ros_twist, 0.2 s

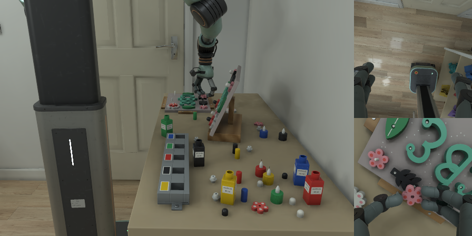R 299 -484 44, 0 0 -100, 81 58 0, 27, tips 0 -24 130, 12 20 130, -12 20 131. L 579 187 287, 0 0 -100, 0 -100 0, 126, tips 0 75 145, 12 -74 147, -12 -74 147. Base. Camera -1062 -294 420, 94 -4 -33, -5 -100 0

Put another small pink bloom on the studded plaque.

right_twist: {linear: {x: 0.082, y: 0.263, z: 0.006}, angular: {x: -0.02, y: 0.01, z: -1.47}}
right_gripper: {position: 0.012}
right_thumb: {thumb_x: 0.000, thumb_y: 0.000, thumb_z: 0.000}
right_index: {index_x: 0.000, index_y: 0.000, index_z: 0.000}
right_middle: {middle_x: 0.000, middle_y: 0.000, middle_z: 0.000}
left_twist: {linear: {x: 0.000, y: 0.000, z: 0.000}, angular: {x: 0.00, y: 0.00, z: 0.00}}
left_gripper: {position: 0.126}
left_thumb: {thumb_x: 0.000, thumb_y: 0.000, thumb_z: 0.000}
left_index: {index_x: 0.000, index_y: 0.000, index_z: 0.000}
left_middle: {middle_x: 0.000, middle_y: 0.000, middle_z: 0.000}
cmd_vel: {linear: {x: 0.000, y: 0.000}, angular: {z: 0.00}}
